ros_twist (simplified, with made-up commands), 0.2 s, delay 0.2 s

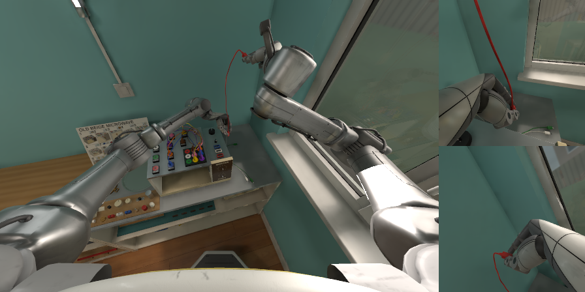R 668 -98 1464, 72 58 -38, 66 -73 15, 0, tips 17 40 134, 17 63 135, 7 48 69, -11 47 60. L 724 -47 1074, -37 -38 -85, -73 68 1, 0, tips 17 -40 133, 18 -62 135, 7 -47 69, -11 -45 61. Base. Head 0 49. Camera 137 -2 1636, 66 0 -75, 0 -100 0

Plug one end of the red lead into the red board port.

right_twist: {linear: {x: -0.124, y: 0.030, z: -0.184}, angular: {x: 0.15, y: 0.00, z: -0.15}}
right_gripper: {position: 0.000}
right_thumb: {thumb_x: 0.002, thumb_y: 0.016, thumb_z: -0.007}
right_index: {index_x: 0.005, index_y: -0.016, index_z: -0.005}
right_middle: {middle_x: 0.000, middle_y: 0.000, middle_z: 0.000}
right_ring: {ring_x: 0.000, ring_y: 0.000, ring_z: 0.000}
left_twist: {linear: {x: -0.039, y: 0.132, z: 0.066}, angular: {x: 0.01, y: -0.04, z: 0.13}}
left_gripper: {position: 0.000}
left_thumb: {thumb_x: 0.000, thumb_y: 0.000, thumb_z: 0.000}
left_index: {index_x: 0.000, index_y: 0.000, index_z: 0.000}
left_middle: {middle_x: 0.000, middle_y: 0.000, middle_z: 0.000}
left_ring: {ring_x: 0.000, ring_y: 0.000, ring_z: 0.000}
cmd_vel: {linear: {x: 0.000, y: 0.000}, angular: {z: 0.00}}
head: {pan: 0.00, tilt: 0.00}
